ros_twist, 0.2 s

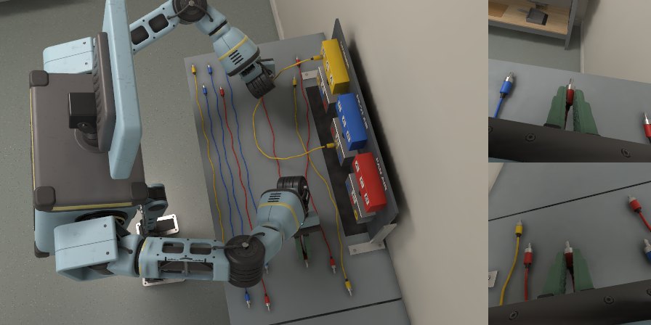R 552 -300 38, 3 -81 -58, -100 -3 -1, 11. L 533 375 53, 5 81 -58, 100 -7 -1, 11. Base. Camera 375 -564 1553, 3 36 -93, 98 -18 -3

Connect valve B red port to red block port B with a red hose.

right_twist: {linear: {x: 0.012, y: 0.017, z: 0.102}, angular: {x: 0.00, y: 0.00, z: 0.50}}
right_gripper: {position: 0.000}
left_twist: {linear: {x: -0.003, y: -0.020, z: 0.237}, angular: {x: -0.01, y: -0.01, z: -0.63}}
left_gripper: {position: 0.000}
cmd_vel: {linear: {x: 0.000, y: 0.000}, angular: {z: 0.00}}
